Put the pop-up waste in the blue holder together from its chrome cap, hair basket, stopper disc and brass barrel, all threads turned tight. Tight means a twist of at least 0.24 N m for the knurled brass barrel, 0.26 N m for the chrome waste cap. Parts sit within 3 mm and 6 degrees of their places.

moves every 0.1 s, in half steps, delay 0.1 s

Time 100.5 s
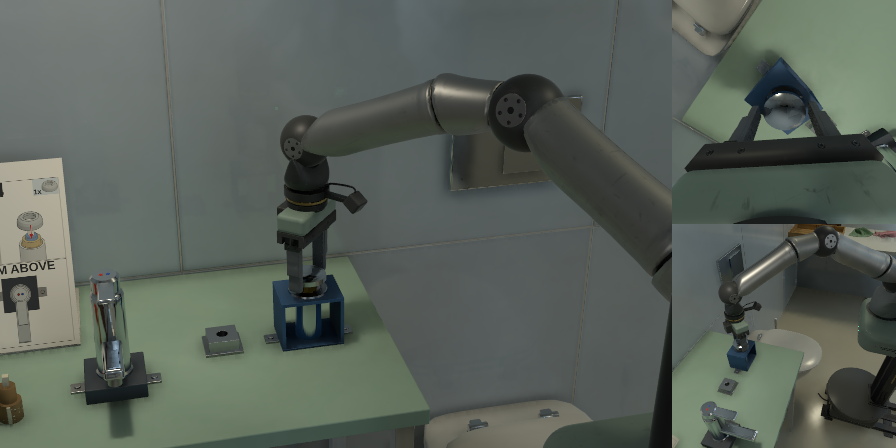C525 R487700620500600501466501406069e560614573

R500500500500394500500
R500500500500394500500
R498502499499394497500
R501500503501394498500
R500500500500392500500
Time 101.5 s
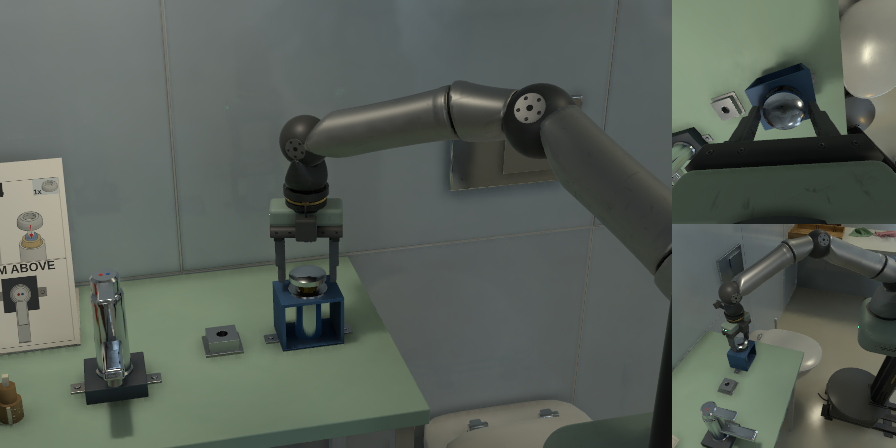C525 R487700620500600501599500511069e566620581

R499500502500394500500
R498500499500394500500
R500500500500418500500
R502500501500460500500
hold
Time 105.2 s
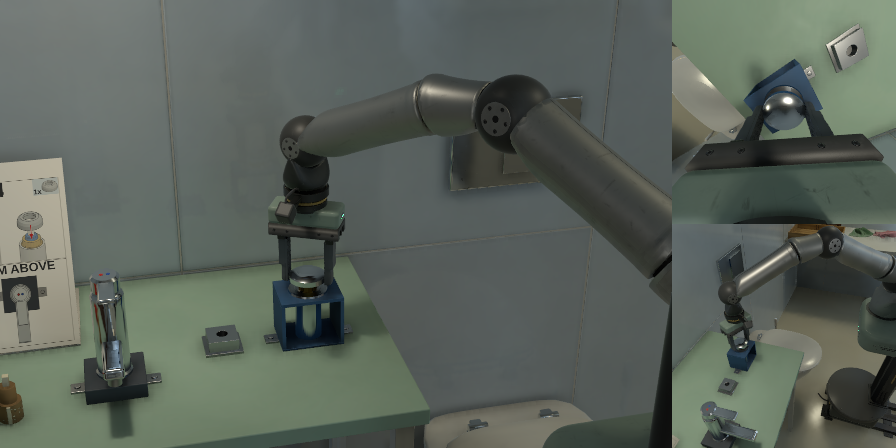C525 R487700620500600500406500533058e554612567

R500498500500606500500
R500498500501606498500
R500498500501598498500
R500498500500562500500
hold
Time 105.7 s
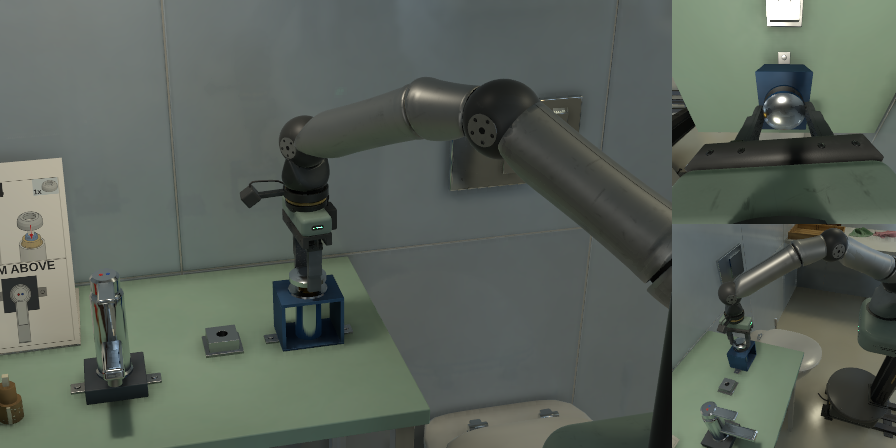C525 R487700620500600500476500597058e550612562

hold
R500498500502500501500
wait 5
R500496500
hold
hold
R500496500500500500511
hold
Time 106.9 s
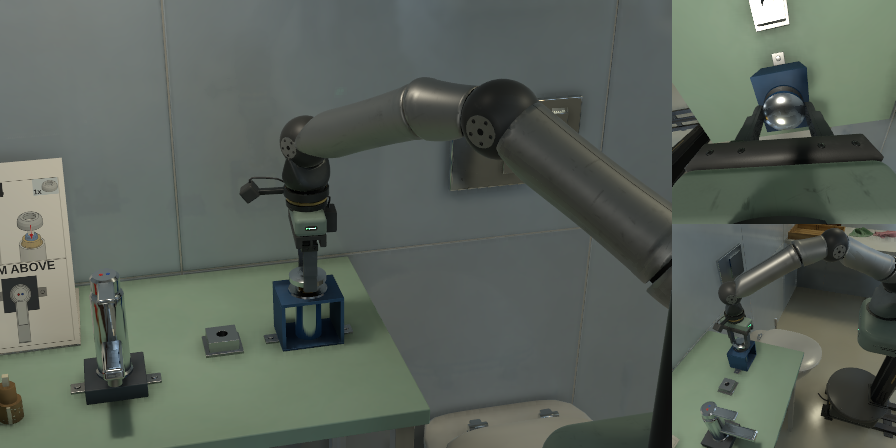C525 R487700620500600500485500599058e550612561

hold
hold
R500502500501480498500
R500502500501444498500
R500500500500420500500
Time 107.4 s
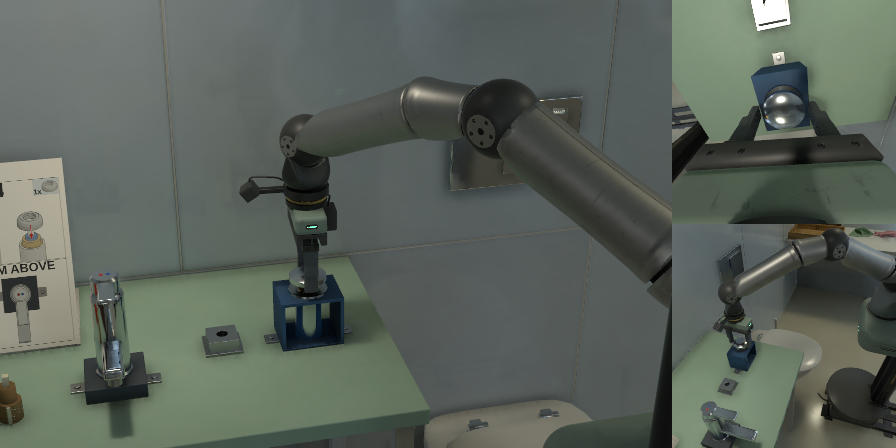C525 R487699620500600500479500598069e550612561

R502500501500412500500
R500500500500432500500
R500500500500468500500
hold
hold
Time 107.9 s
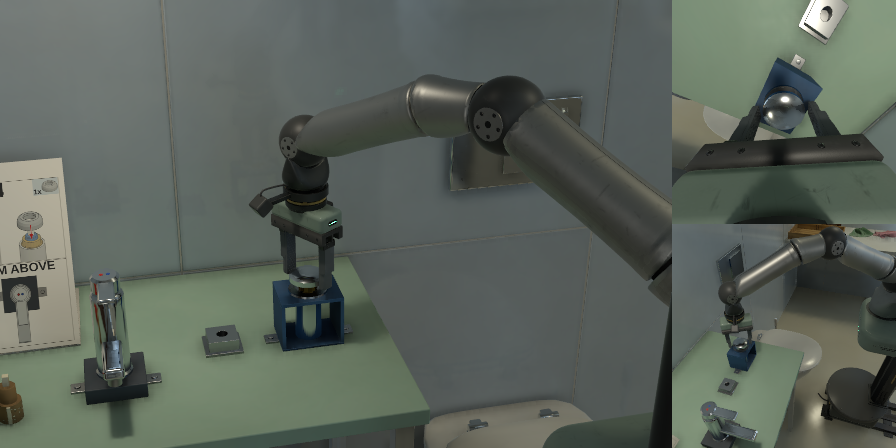C525 R487699620500600501427500568069e552611564

R498500499500502500476
hold
hold
hold
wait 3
R500500500500522500500
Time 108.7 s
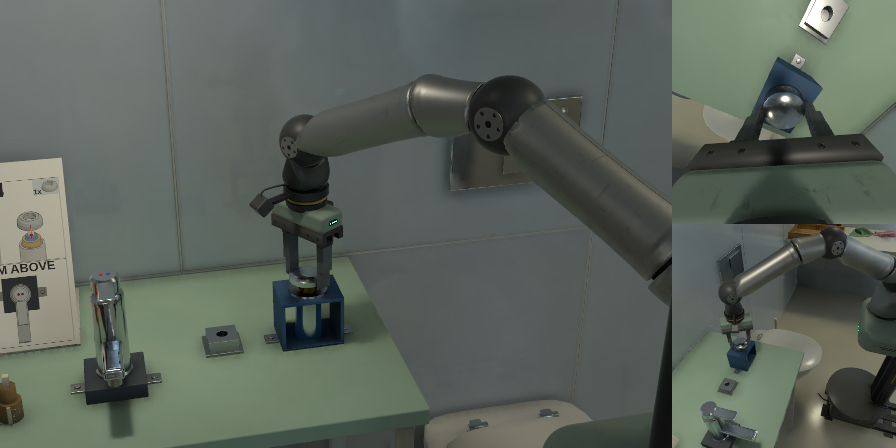C525 R487699620500600501427500568058e552611564

R500500500500544500500
R500500500499554502500
R500500500499554502500e498500499
R500500500500552500500
R500500500500552500500
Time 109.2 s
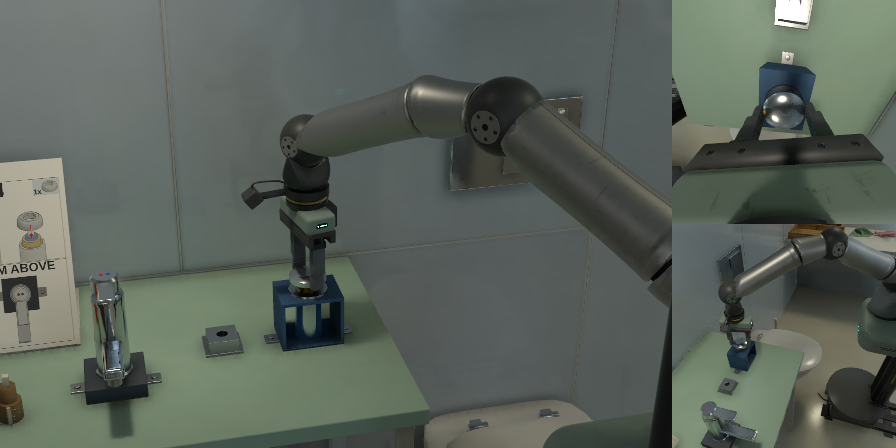C525 R487699620500600500461500592058e551611563

R500500500500554500500
R500500500500554500500
R500500500500554500500
R500500500500554500500
R500500500500556500500
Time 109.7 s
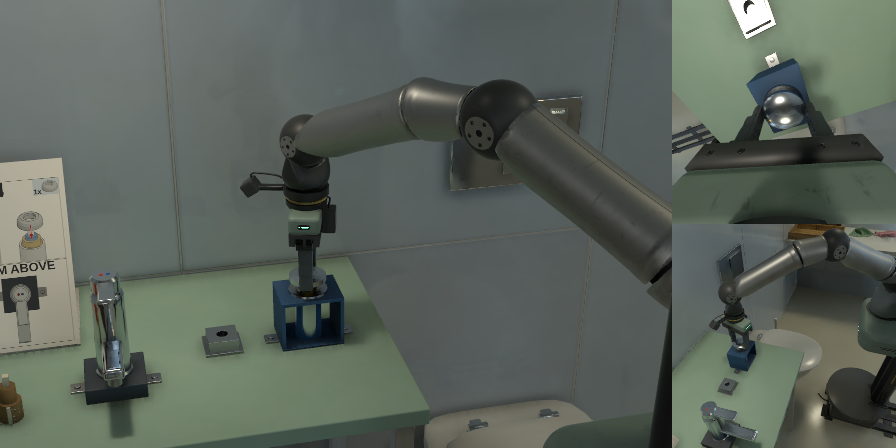C525 R487699620500600500510500599058e549612560

R500500500500552500500
R500500500500534500500
hold
hold
hold
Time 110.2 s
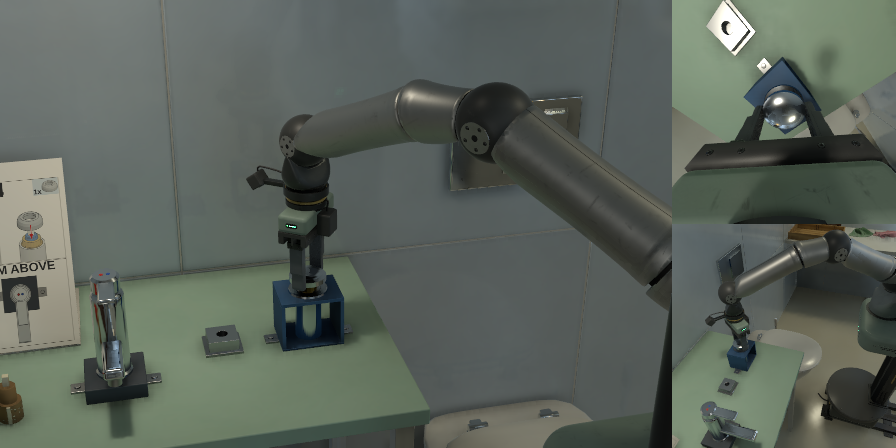C525 R487699620500600500538500592057e547612559

hold
R500500500500502500516
hold
hold
hold
R500492500500502500517
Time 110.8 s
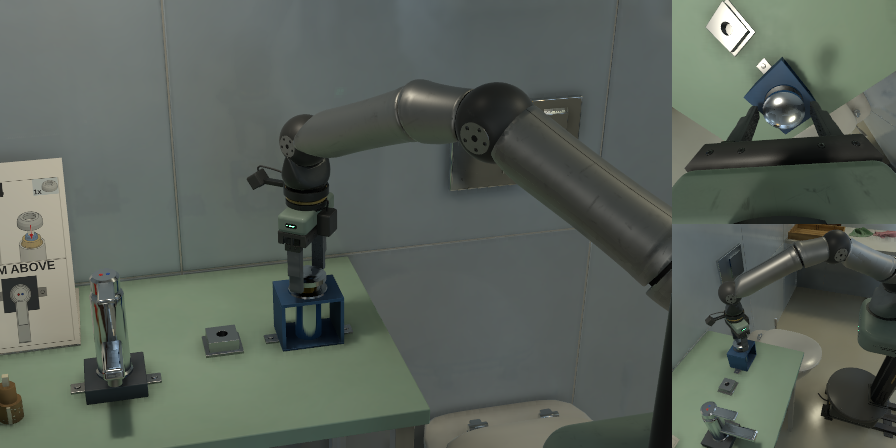C525 R487699620500600500539500592073e547612559

R500476500
R500456500
R500436500
R500426500
R500426500
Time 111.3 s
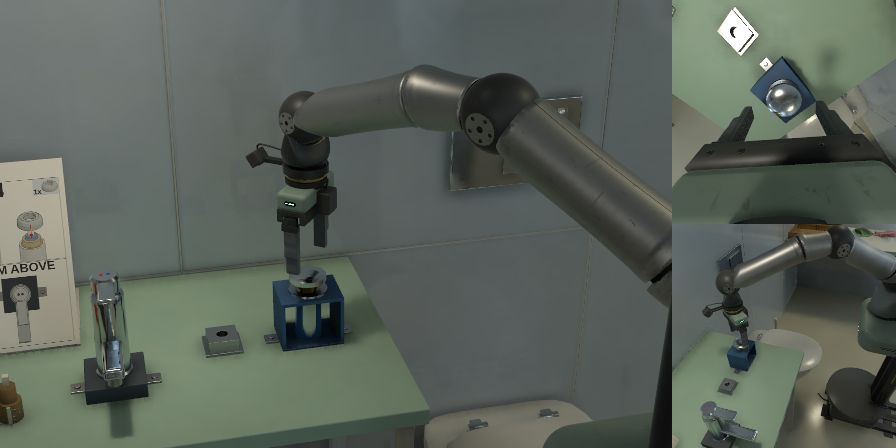C525 R487688620500600500540500592090e549609558

R500438500
R500456500
R500476500
hold
hold
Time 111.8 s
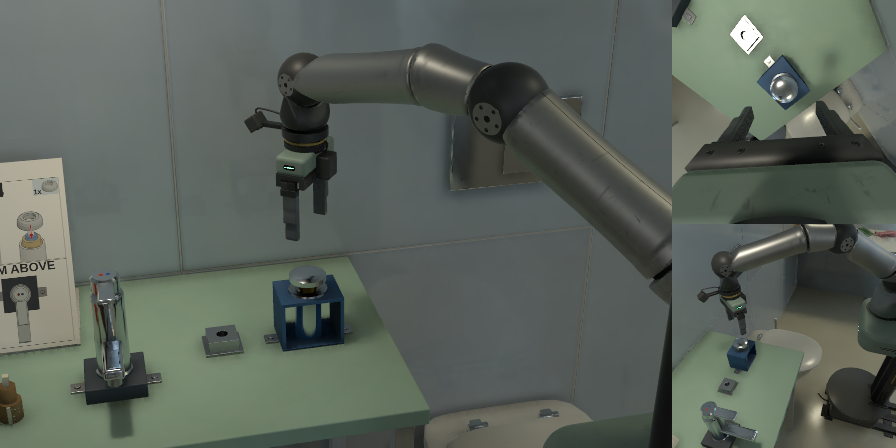C525 R487676620500600500540500592090e551605557

R500500500
hold
hold
hold
hold
R500502500
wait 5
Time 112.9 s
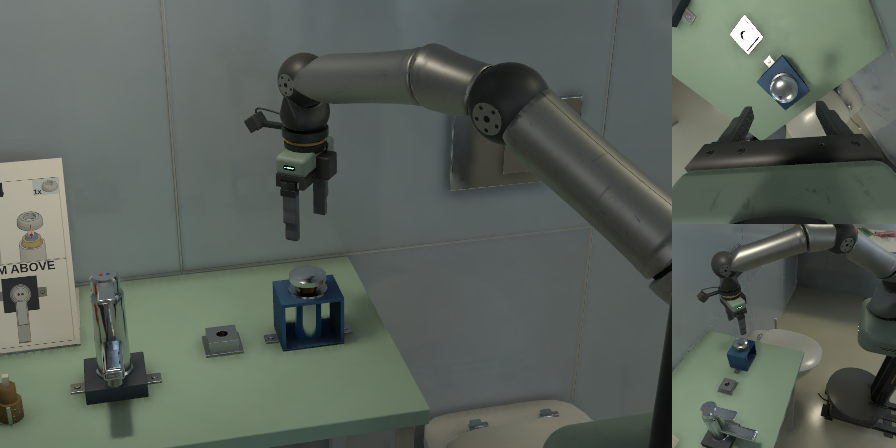C525 R487676620500600500540500592090e551605557

hold
hold
hold
hold
hold
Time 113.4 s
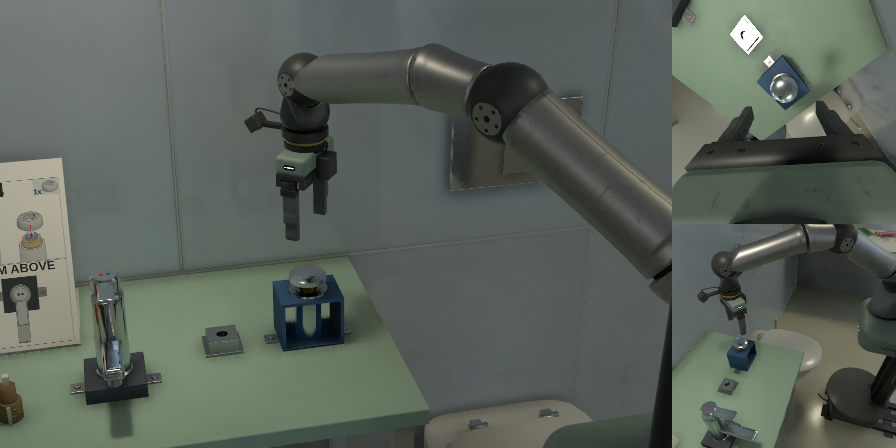C525 R487676620500600500540500592090e551605557

done
